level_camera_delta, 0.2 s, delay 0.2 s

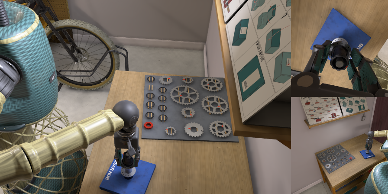R -54 915 670, 0 100 0, -100 0 3, 49. Camera 1044, 1 67 74, 100 -1 0

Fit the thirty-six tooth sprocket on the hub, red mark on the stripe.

R499487500500500500505
